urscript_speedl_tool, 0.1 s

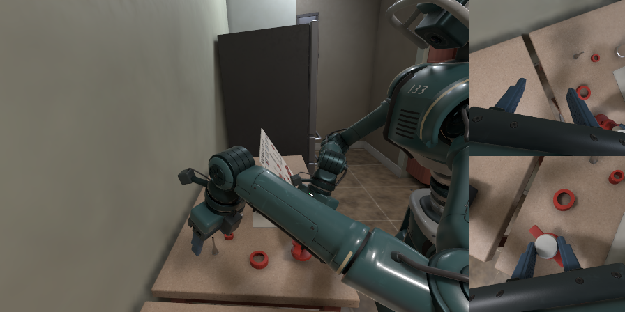R 149 448 525, -43 87 -22, -47 -1 89, 37. L -86 340 397, -32 90 28, 66 0 75, 70. Base. Camera 555, -4 36 93, 100 10 0

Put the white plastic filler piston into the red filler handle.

speedl(in_tool([-0.012, -0.059, 0.027, 0.00, 0.00, 0.00]), a=5) # right
rq_move(254) # right
speedl(in_tool([0.000, 0.000, 0.000, 0.00, 0.00, 0.00]), a=5) # left
rq_move(94) # left
set_base([0.000, 0.000, 0.00])
